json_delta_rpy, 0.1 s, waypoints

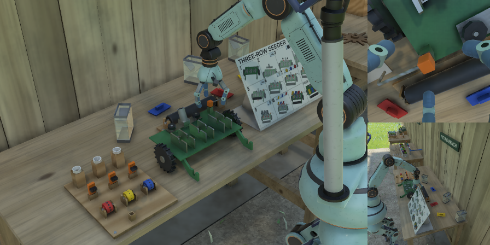R 484 -33 125, -1 4 -100, 96 29 0, 90, tips 0 -53 147, 46 26 147, -46 26 147. Base. Camera -376 1295 1054, 50 -67 -55, -82 -58 -4

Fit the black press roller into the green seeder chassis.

{"arm": {"position": {"x": 15.1, "y": -6.0, "z": 25.5}, "thumb": {"thumb_x": 0.0, "thumb_y": -0.4, "thumb_z": -0.1}, "index": {"index_x": 0.4, "index_y": 0.1, "index_z": 0.0}, "middle": {"middle_x": 0.5, "middle_y": 0.4, "middle_z": -0.2}}, "base": {"forward": 0.1, "left": -0.2, "turn_left": 0.0}}
